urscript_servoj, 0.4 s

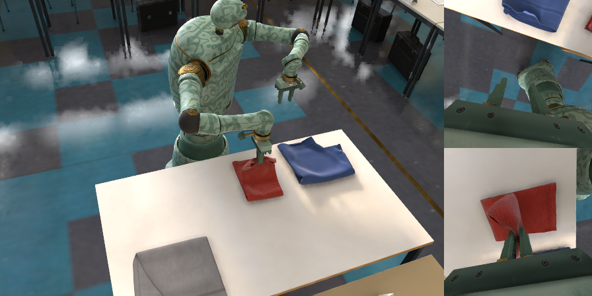R joints 112 67 -108 113 -121 98 -27, 458 -340 936, 4 -3 -100, -68 73 -5, 8. L joints 97 24 -84 110 129 -117 84, 425 58 970, -1 0 -100, -66 -75 0, 45. Torso joints 283. Base. Camera 783 -1489 2150, -29 65 -70, 90 44 4
servoj([1.9492, 1.1633, -1.8826, 1.9733, -2.1132, 1.7045, -0.4649]) # right
rq_move(236) # right
servoj([1.6957, 0.4169, -1.4695, 1.9206, 2.2556, -2.0501, 1.4731]) # left
rq_move(150) # left
set_torso([0.283])
set_base([0.000, 0.000, 0.0000])

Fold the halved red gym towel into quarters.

servoj([1.9361, 1.1536, -1.8945, 2.0840, -2.2214, 1.7004, -0.3197]) # right
rq_move(243) # right
